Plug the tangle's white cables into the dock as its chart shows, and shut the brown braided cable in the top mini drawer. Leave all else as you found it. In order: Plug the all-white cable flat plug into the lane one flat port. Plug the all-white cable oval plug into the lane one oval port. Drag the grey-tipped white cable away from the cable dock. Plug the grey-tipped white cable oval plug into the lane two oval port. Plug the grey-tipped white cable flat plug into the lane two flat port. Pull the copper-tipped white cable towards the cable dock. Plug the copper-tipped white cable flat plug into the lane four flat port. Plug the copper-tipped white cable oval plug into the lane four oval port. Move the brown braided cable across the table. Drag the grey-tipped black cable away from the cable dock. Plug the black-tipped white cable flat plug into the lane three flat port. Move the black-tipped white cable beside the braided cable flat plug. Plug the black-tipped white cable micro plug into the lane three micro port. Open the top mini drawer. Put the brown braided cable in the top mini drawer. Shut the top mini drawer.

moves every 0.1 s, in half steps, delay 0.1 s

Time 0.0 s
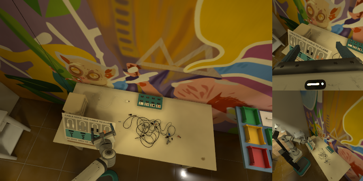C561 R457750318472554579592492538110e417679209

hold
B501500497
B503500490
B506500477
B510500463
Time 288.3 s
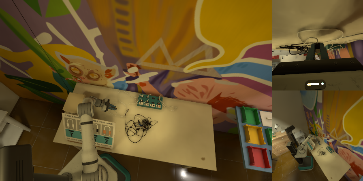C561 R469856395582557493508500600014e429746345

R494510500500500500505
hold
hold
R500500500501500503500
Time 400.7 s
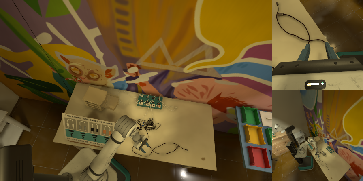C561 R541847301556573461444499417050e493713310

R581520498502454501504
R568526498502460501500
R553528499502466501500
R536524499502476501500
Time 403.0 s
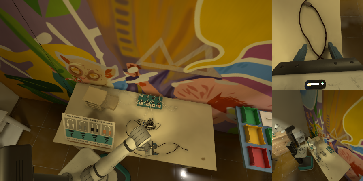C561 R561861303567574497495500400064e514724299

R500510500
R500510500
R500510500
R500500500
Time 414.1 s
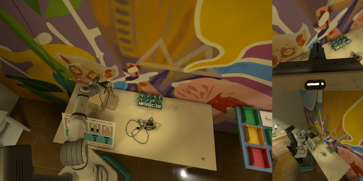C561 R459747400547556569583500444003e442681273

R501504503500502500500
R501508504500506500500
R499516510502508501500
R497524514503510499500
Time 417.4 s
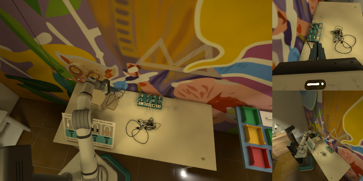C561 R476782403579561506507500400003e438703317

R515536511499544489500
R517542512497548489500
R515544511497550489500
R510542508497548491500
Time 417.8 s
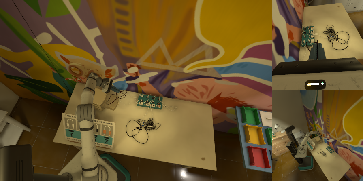C561 R479789405581555480477500403003e438718331

R493532502496538492500
R482522496497526495500
R485510495501514498500
hold
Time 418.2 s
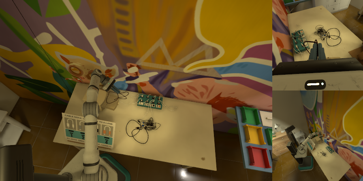C561 R478797405575550456450500414003e439737343

hold
hold
hold
hold
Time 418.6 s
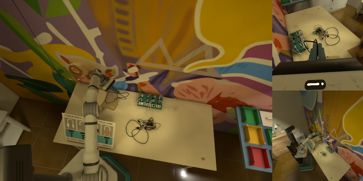C561 R478797405574550455448500415003e439738343

hold
R493498496498500499500
R484496491
R470490482499498497500
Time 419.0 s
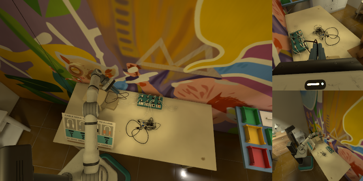C561 R477797405574550455448500415003e439738343

R461488472497498497500
R448486466499498497500
R441488463
R436488464501500503500
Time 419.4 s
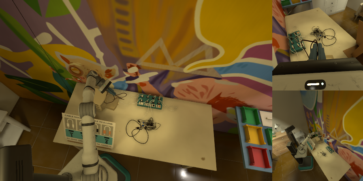C561 R469795399576548455449500414003e435732340

R434492465504502508500
R433496467507504511500
R433498467508504513500
R432498469508504515500
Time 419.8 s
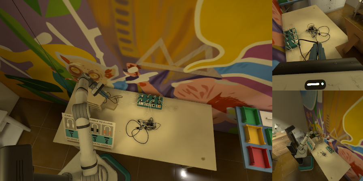C561 R455793392573552457449501414003e428724334

R432498469508504515500
R432500471509502516500
R434500470509502516500
R442500472508500513500
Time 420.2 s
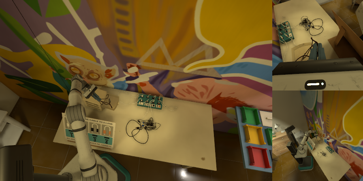C561 R440793385566563459447500415003e424717328

R456502479506494513500
R483504488505484510500
R509506497505474510500
R540510507504462508500
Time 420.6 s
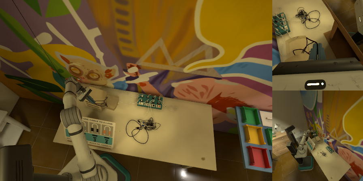C561 R431794380562570466452500412003e421710321

R560512516503454505500
R570514519501450504500
R571514520501450503500
R571514522501450503500
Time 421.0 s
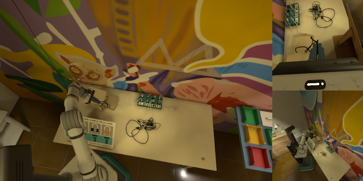C561 R442797383566574487482499402003e426703315

R571514522501448504500
R571514522501448504500
R571514520501448504500
R570514519499450502500
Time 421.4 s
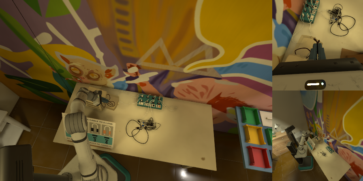C561 R458800388564576513520500402003e434697309

R563512519500452500500
R545508517504458495500
R523504512508466490500
R508502507507482492500
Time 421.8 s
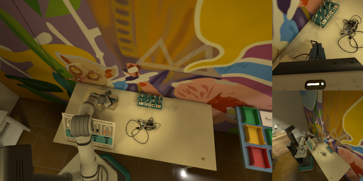C561 R471803392556575535553500415003e442693305

R501500503503494497500
hold
hold
hold
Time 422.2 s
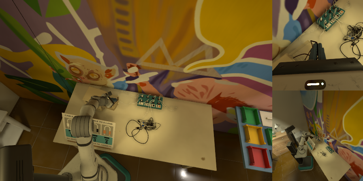C561 R472803393555572542560500420003e442693304

hold
hold
hold
R494498500504500495500
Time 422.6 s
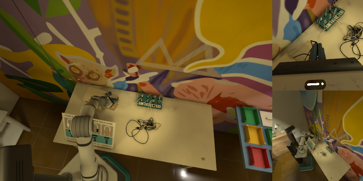C561 R472803393555572542560500420003e442693304

R485498501508500490500
R470496501513498481500
R460492501520498473500
R451490502524498466500
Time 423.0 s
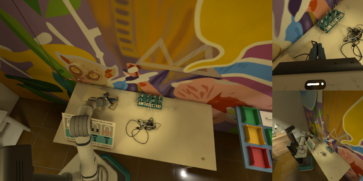C561 R469802393560565546560500420003e439694305

R446494505526500466500
R455504508519504475500
R473516510509512486500
R497532514499520504500
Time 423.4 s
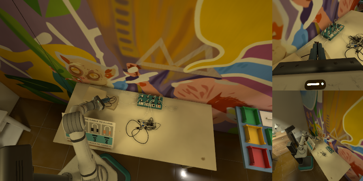C561 R458802394573542555560500420003e429700311

R514546515489528520500
R524554516484532530500
R526556517484532535500
R526556517486528535500
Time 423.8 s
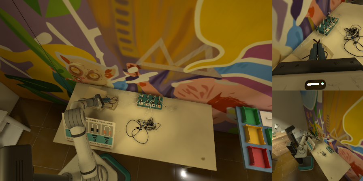C561 R460811397577553537543500410003e428707319

R521552513488522536500
R512544508489506532500
R501536504491490527500
R491528497493472521500
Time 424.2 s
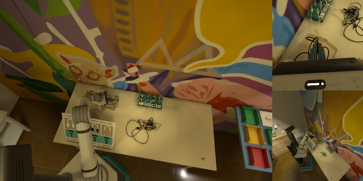C561 R464822400565574520529500404003e435711325

R483524494494458517500
R480520491493452515500
R477518492491450514500
R475518492489450513500
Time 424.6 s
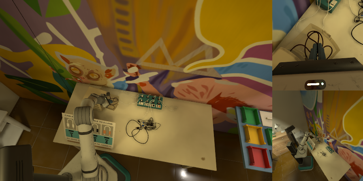C561 R461828399548583530554500416003e438708322

R478518490489450513500
R479516493490456511500
R483514494491464508500
R487510496494474504500
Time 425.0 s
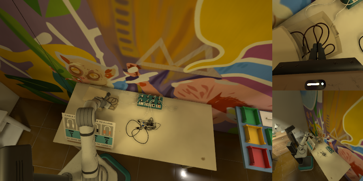C561 R456832398527589537581500441003e442705320

R492506497497484503500
R496502499497492501500
hold
hold
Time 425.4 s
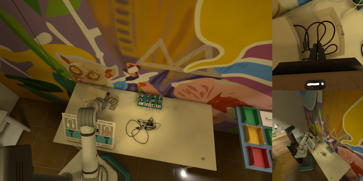C561 R454833397520590538588500453003e443705320

hold
R501500498500500500512
hold
hold
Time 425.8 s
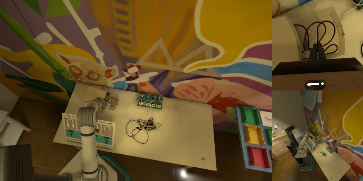C561 R454833397520590538588500453007e443705320

hold
hold
hold
R499492497
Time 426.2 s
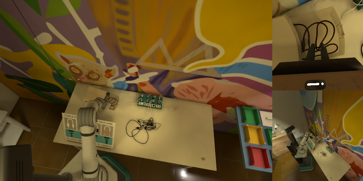C561 R454833397520590538588500453015e444705320

R496482492
R492466485
R489452482
R489446482
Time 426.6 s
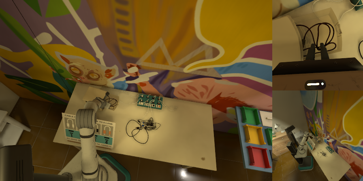C561 R453828395520590538588500453015e443702316

R491450482
R492462487
R494474492
R497488495
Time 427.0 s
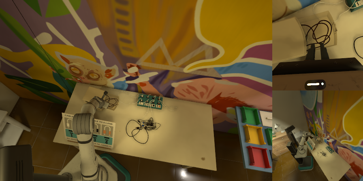C561 R451818392520590538588500453015e442696308

hold
R500500500
hold
hold
R504498499499502504500
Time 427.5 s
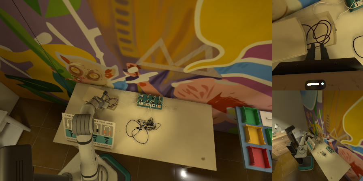C561 R451817391520590537588500453015e442695307

R508496496497506508500
R515494492496510511500
R521492488492514516497
R528488486490520522500
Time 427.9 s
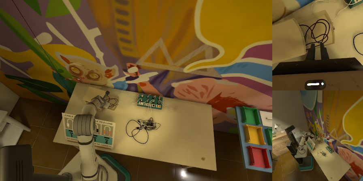C561 R454816390516593534585505448015e444694306

R532484485489524528500
R539484485486528535500
R547490486484532541500
R554502495482538547500
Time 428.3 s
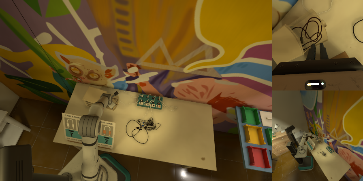C561 R461813387499597524571517432012e451694304

R558512504480544552496
R561520514478546554500
R563524519477546556500
R561528518479546556500
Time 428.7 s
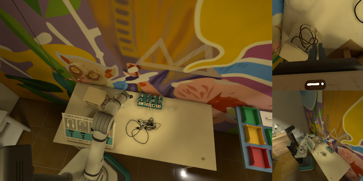C561 R474816389468594514536526410006e465701311

R557532519479546556494
R539540517480546554500
R520550515480544554500
R498554512482540549500
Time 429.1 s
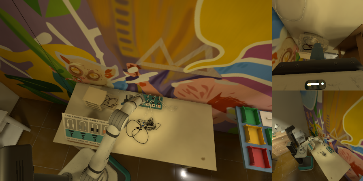C561 R485824393436575517494516402000e484717320

R484550509484534541500
R473534510489524528500
R466520512495514515500
R460508514
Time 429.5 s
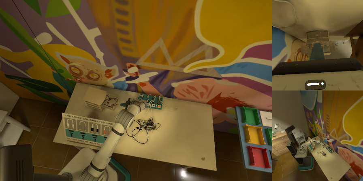C561 R481834395423558525470501405000e492731326

R453502514
R448498516
R441500518
R439500520
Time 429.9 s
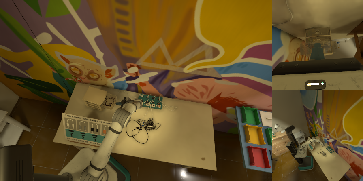C561 R470834399422557526469500405000e488731328

R439500520
R441500520
R443500519
R453500514
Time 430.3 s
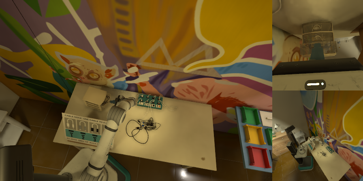C561 R457834403422558526469500405000e480729332

R467500510
R478498508
R485498506
R489500503
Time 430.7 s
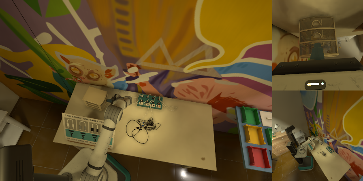C561 R450834405422558526469500405000e475729333

R491500503
R493500502
R495500503
hold
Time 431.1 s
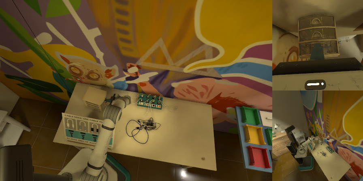C561 R449834406422557526469500405000e474729334

R498500499
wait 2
R496500501
R489500503
R481500506
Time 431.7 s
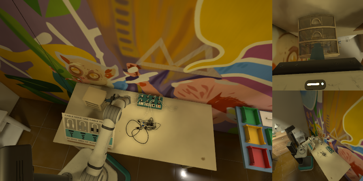C561 R448834406422557526469500405000e474729334

R474500508
R471500511
R469500511
R469500511
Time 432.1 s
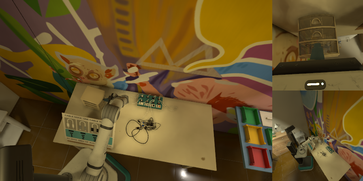C561 R443834407422557526469500405000e471729335

R472500509
R478500508
R486500504
hold
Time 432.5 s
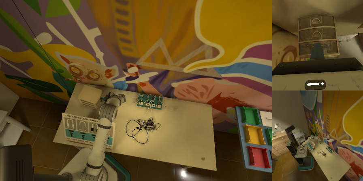C561 R437834409422557526469500405000e467729336

hold
hold
R511502499498498499500
R523508499499496497500
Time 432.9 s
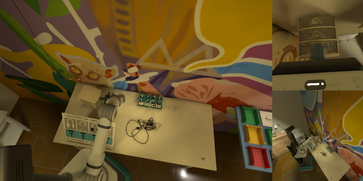C561 R437834409422557526469500405000e467729336

R537518510499492497500
R542528527499488496500
R535542547500488494500
R523548565500488494500
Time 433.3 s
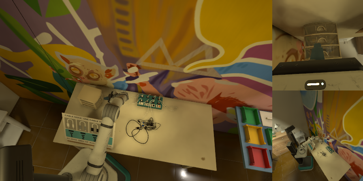C561 R445839413422560520476500403000e471735338

R509548573497488495500
R501546574497488495500
R487538563499490496500
R475530549501494496500
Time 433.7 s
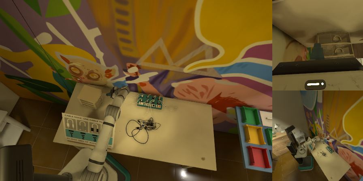C561 R446849428423563511485499401000e471758346

R466520531
R462512513
R469506492
R480502477500500500500
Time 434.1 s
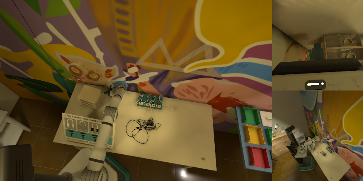C561 R439854433424564510487500401000e467769349

R489498465500498500500
R494498456
R498500451500498500500
R496500448
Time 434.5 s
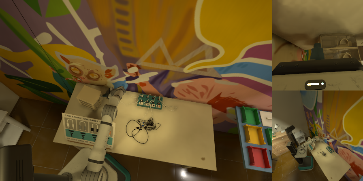C561 R437854425424564510488500401000e466760348

R494500449500498500500
R491498451
R489498450500498500500
R487498451500496500500
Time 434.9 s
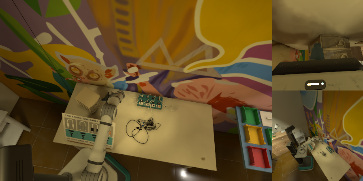C561 R436854415424564509488500401000e466751345

R482500452
R480500453
R478500453498498499500
R477498456
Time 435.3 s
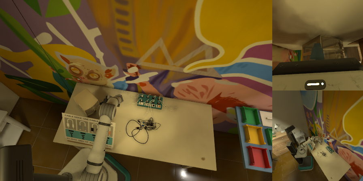C561 R432854404424564508490500401000e465743343

R475498460500498500500
R477498463
R482500473500498500500
R489500484
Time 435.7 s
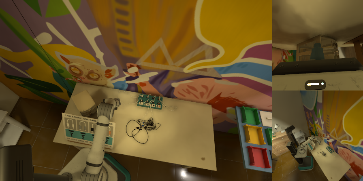C561 R427854396424564507491500400000e462738342

R494500492
hold
hold
hold
R494500494
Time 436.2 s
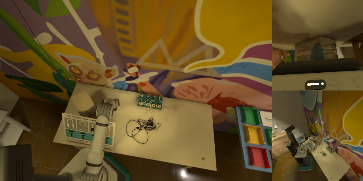C561 R426854394424564507491500400000e462737341

R487500487500498500500
R478500478
R471500473500498500500
R464498469500498500500
